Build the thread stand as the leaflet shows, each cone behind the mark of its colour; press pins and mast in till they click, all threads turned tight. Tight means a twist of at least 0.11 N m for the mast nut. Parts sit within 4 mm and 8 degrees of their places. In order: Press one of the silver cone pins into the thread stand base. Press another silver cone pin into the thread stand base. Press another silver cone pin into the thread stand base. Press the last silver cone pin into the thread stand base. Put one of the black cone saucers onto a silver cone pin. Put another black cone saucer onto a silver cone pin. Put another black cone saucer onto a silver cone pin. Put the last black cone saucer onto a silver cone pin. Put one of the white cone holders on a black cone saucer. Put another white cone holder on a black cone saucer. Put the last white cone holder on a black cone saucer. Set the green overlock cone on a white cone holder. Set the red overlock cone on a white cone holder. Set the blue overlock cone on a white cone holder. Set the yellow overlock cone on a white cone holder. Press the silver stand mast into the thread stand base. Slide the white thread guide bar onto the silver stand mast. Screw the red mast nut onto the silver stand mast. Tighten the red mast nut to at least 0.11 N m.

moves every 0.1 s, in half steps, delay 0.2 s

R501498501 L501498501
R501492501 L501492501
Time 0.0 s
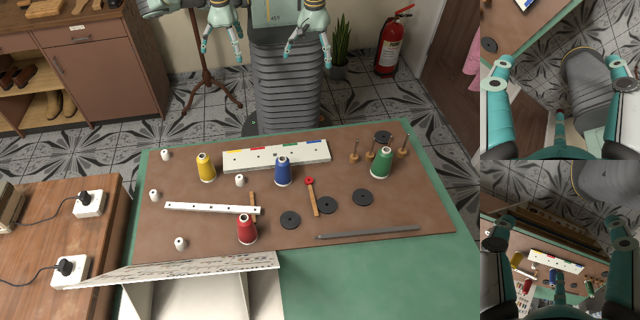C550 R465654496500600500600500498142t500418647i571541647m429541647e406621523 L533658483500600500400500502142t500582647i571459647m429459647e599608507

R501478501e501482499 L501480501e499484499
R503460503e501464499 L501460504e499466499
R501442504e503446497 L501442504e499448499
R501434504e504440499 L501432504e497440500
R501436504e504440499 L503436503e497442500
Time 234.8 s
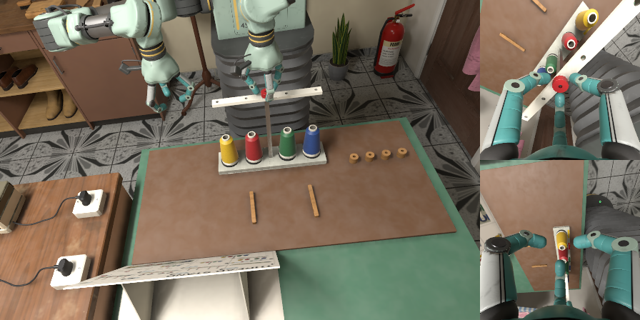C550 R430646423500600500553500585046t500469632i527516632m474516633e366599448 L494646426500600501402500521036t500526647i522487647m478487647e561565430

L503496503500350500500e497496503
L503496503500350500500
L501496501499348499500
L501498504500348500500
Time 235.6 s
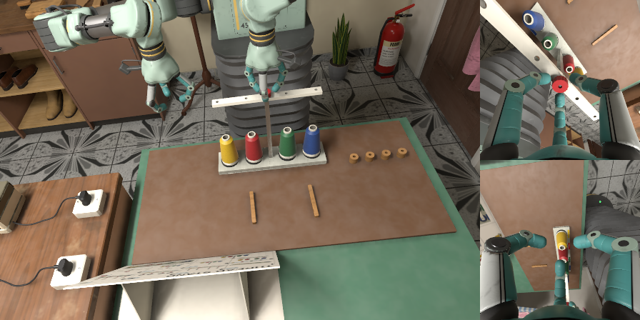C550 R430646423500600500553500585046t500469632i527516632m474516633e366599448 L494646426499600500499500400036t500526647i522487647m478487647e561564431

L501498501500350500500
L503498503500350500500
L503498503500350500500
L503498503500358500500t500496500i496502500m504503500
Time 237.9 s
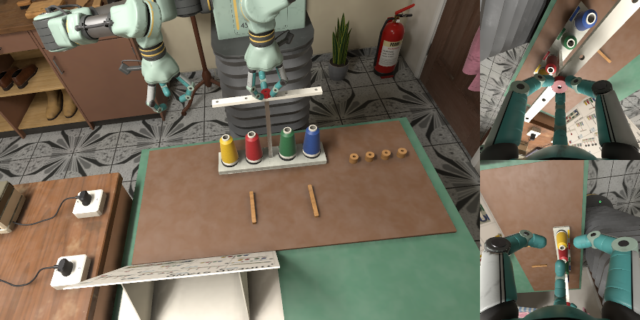C550 R430646423500600500553500585046t500469632i527516632m474516633e366599448 L494647426500600500590500456021t500518646i516490646m483491647e560563431

L503496503500650500500i484510491m518508491e500502500
L503496503500650500500
L503496503499650501500
L503496503500648500500
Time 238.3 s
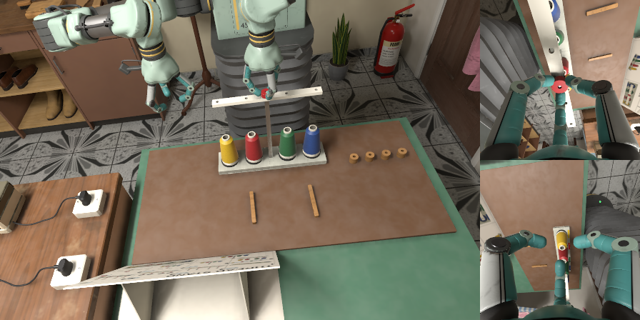C550 R430646423500600500553500585046t500469632i527516632m474516633e366599448 L494647426500600500524500403021t500518646i516490646m483491647e561564430

L503496503500648500500
L503496503500648500500
L503496503501650501500
L503496503501650501500
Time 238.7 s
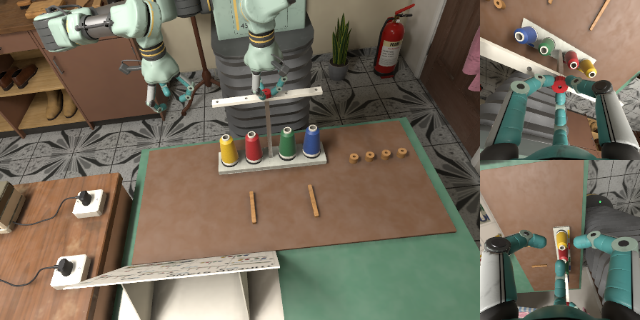C550 R430646423500600500553500585046t500469632i527516632m474516633e366599448 L494647426500600500441500419021t500518646i516490646m483491647e561565430

L503496503500650500500
L503496503499648501500e497498500
L503496503499648501500
L503496503500650500500
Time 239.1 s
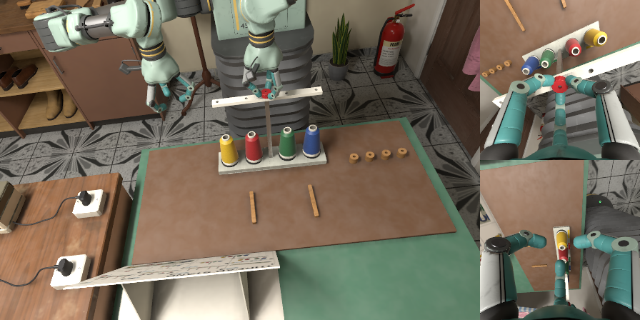C550 R430646423500600500553500585046t500469632i527516632m474516633e366599448 L494647426500600501400500494021t500518646i516491646m483491647e561566430

L503496503500650500500
L503496503500650500500
L503496503501646501500
L503496503500636500500i484510491m518507491
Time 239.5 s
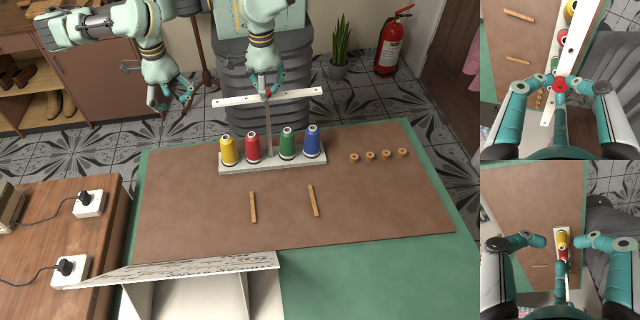C550 R430646423500600500553500585046t500469632i527516632m474516633e366599448 L494647426501600500431500573021t500518646i516491646m483491646e561565430

L503496503500624500500
L503496503500610500500
L503496503500598500500
L503496503500586500500
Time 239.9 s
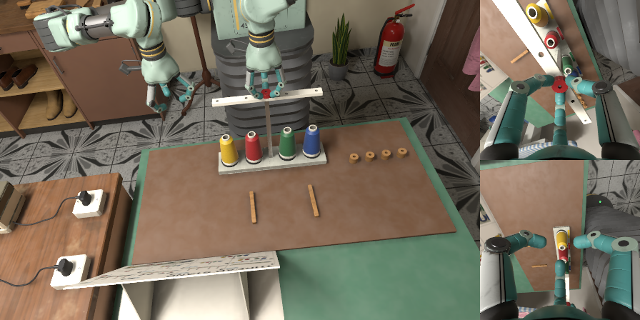C550 R430646423500600500553500585046t500469632i527516632m474516633e366599448 L494647426500600500505500600021t500518646i516490646m483491646e561566429

L504496501500574500500i487514491m519505491
L504496501500564500500
L504496501500554500500i489517491
L504496501500536500500m520503491
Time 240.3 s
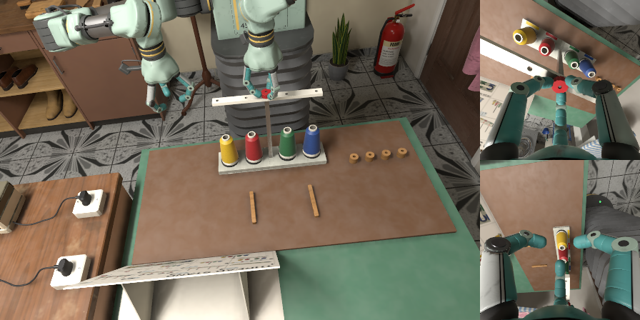C550 R430646423500600500553500585046t500469632i527516632m474516633e366599448 L494647426500600500555500583021t500518646i514487646m483493646e561566429

hold
Li490519491m521502491
hold
hold
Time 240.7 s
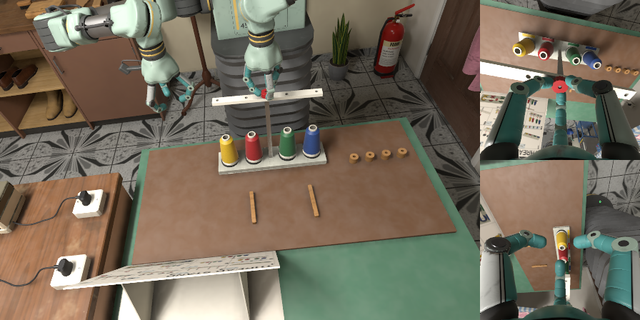C550 R430646423500600500553500585046t500469632i527516632m474516633e366599448 L494647426500600500574500568021t500518646i514487646m483492646e561566429

Lt500494497i493508496m510502496
L503492503t500499500i499500500m500501500
L504474501t500501500i501499500m498500500
L509456503500498500500t500502500i503500500m497499500
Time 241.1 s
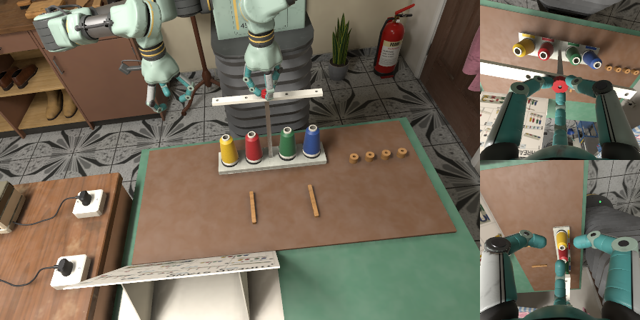C550 R430646423500600500553500585046t500469632i527516632m474516633e366599447 L494647426500600500574500568022t500519646i514487646m483492646e561566429

L530450504500488500500t500503499i503500499m497498499
L557460508500476500500t500506500i506498500m495496500e553474529
L593472511500462500500i506499500m496496500
L623482512500452500500i505501500
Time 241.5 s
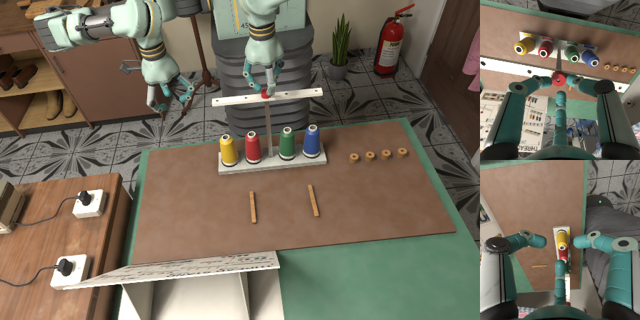C550 R430646423500600500553500585046t500469632i527516632m474516633e366599448 L496641426500600500573500569027t500521646i516486646m480491646e563563431

L642490513500444500500t500502500m499498500
L646494514500442500500
L646496514500442500500
L644498513500442500500
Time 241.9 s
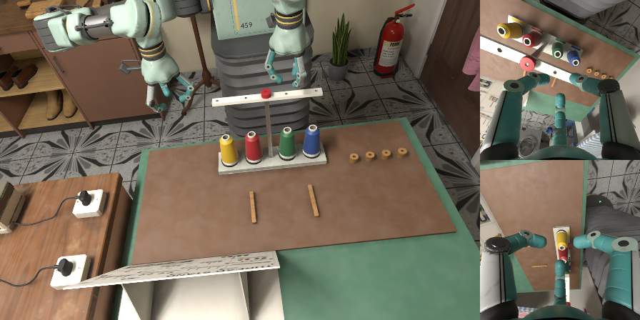C550 R430646423500600500553500585046t500469632i527516632m474516633e366599448 L513638427500600500553500585037t500526646i522486646m477487646e581561439

L644500513500442497500e617522587
L644502513500444497500i501500500e608526593
L640502515500450497500e597530595
L632504512500456500500e584536591
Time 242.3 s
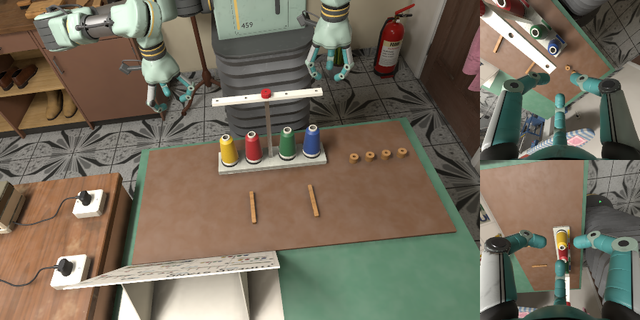C550 R430646423500600500553500585046t500469632i527516632m474516633e365599448 L538638428500600500521500598038t500527646i523486646m477487646e603564452

L605502511501472499500e563532570
L572500507e540522548
L538498504
hold
